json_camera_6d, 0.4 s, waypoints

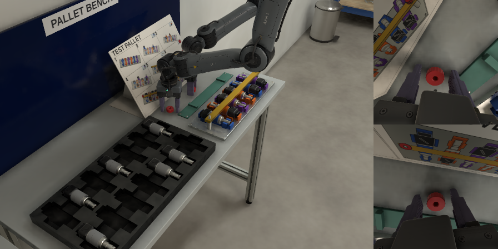R 23 -158 1689, 1 78 63, 19 -62 76, 52. L -69 -67 1573, 1 78 63, 99 7 -10, 52. Base. Camera 948, 0 -78 -63
{"right": {"position": [0.023, -0.158, 1.689], "rotation": [-0.982, -0.114, 0.152, 0.190, -0.616, 0.765], "gripper": 0.052}, "left": {"position": [-0.069, -0.067, 1.573], "rotation": [0.123, -0.624, 0.772, 0.992, 0.072, -0.100], "gripper": 0.052}, "base": [0.000, 0.000, 0.000]}

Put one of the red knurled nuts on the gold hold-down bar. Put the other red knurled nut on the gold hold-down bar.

{"right": {"position": [0.023, -0.158, 1.689], "rotation": [-0.982, -0.116, 0.150, 0.189, -0.614, 0.766], "gripper": 0.012}, "left": {"position": [-0.069, -0.066, 1.573], "rotation": [0.122, -0.624, 0.772, 0.992, 0.072, -0.099], "gripper": 0.012}, "base": [0.000, 0.000, 0.000]}
